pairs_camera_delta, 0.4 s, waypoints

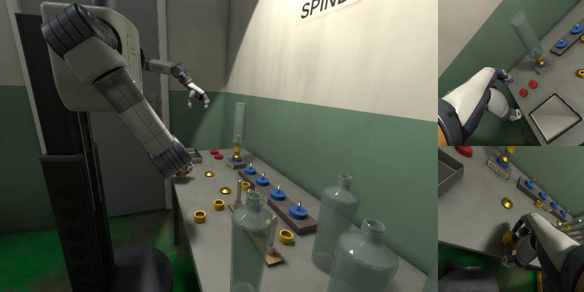R -180 136 934, -2 95 31, 99 -3 15, 25, tips 16 20 106, 16 75 109, 6 44 63, -10 41 57, -22 41 52. L -121 -226 1149, -4 95 30, -99 0 -15, 70, tips 15 -4 124, 23 -89 125, 7 -90 125, -10 -40 66, -21 -39 59. Base. Camera 1166, 4 -95 -30

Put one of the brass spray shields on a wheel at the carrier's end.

R: position x=+63 y=-19 z=+4 rotation rx=-0.1 ry=-0.2 rz=+0.5 grip=-15 thumb thumb_x=+2 thumb_y=+14 thumb_z=-4 index index_x=+2 index_y=-15 index_z=-7 middle middle_x=+0 middle_y=+0 middle_z=+0 ring ring_x=-1 ring_y=+1 ring_z=-1 little little_x=+0 little_y=+1 little_z=-1 | L: position x=+0 y=+0 z=+0 grip=+1 thumb thumb_x=+0 thumb_y=+0 thumb_z=+1 index index_x=+0 index_y=+0 index_z=+0 middle middle_x=+0 middle_y=-1 middle_z=+0 ring ring_x=+0 ring_y=+0 ring_z=+0 little little_x=+0 little_y=+0 little_z=+0
